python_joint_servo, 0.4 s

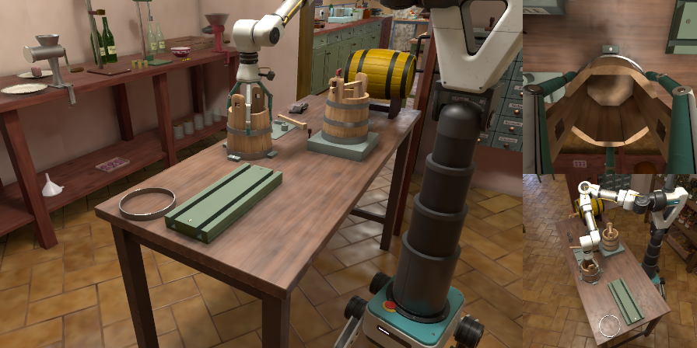R joints 74 122 -106 127 78 -61 23, 164 -612 104, 0 0 -100, 96 -28 0, 148, tips 0 -78 200, 69 42 200, -70 42 200. Torso joints 445. Base. Camera 999 262 517, -64 -63 -45, -70 71 0
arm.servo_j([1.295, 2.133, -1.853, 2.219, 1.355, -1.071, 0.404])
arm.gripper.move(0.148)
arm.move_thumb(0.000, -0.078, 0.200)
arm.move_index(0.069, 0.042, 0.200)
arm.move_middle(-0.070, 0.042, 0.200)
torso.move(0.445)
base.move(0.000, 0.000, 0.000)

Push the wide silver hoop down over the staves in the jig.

arm.servo_j([1.289, 2.099, -1.903, 2.185, 1.329, -1.017, 0.414])
arm.gripper.move(0.133)
arm.move_thumb(0.000, -0.039, 0.202)
arm.move_index(0.015, 0.010, 0.198)
arm.move_middle(-0.015, 0.010, 0.198)
